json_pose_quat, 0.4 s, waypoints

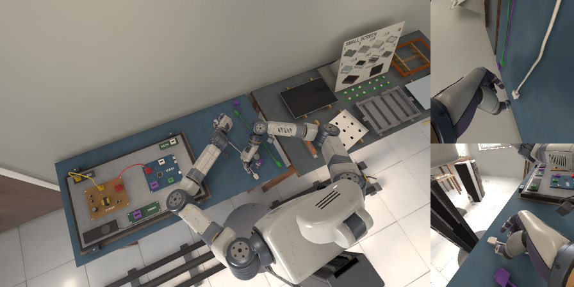R 336 -66 45, -66 -5 -75, -8 100 0, 19, tips 14 23 124, 15 70 125, 6 44 75, -10 40 66, -21 39 59. L 654 -42 45, 75 6 -66, -8 100 0, 19, tips 15 -23 125, 15 -70 125, 6 -44 74, -10 -40 66, -21 -39 60. Base. Camera 198 294 1166, 29 -21 -93, -49 -87 4
{"right": {"position": [0.336, -0.066, 0.045], "rotation": [0.355, 0.036, -0.934, 0.012], "gripper": 0.019, "thumb": [0.014, 0.023, 0.124], "index": [0.015, 0.070, 0.125], "middle": [0.006, 0.044, 0.075], "ring": [-0.010, 0.040, 0.066], "little": [-0.021, 0.039, 0.059]}, "left": {"position": [0.654, -0.042, 0.045], "rotation": [0.415, -0.035, 0.909, 0.018], "gripper": 0.019, "thumb": [0.015, -0.023, 0.125], "index": [0.015, -0.070, 0.125], "middle": [0.006, -0.044, 0.074], "ring": [-0.010, -0.040, 0.066], "little": [-0.021, -0.039, 0.060]}, "base": [0.000, 0.000, 0.000]}

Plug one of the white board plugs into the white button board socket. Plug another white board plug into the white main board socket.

{"right": {"position": [0.318, -0.066, 0.027], "rotation": [0.351, 0.036, -0.935, 0.013], "gripper": 0.005, "thumb": [0.016, 0.036, 0.122], "index": [0.017, 0.058, 0.123], "middle": [0.006, 0.044, 0.072], "ring": [-0.010, 0.040, 0.063], "little": [-0.021, 0.039, 0.057]}, "left": {"position": [0.662, -0.040, 0.025], "gripper": 0.013, "thumb": [0.015, -0.026, 0.124], "index": [0.014, -0.068, 0.125], "ring": [-0.010, -0.040, 0.067]}}
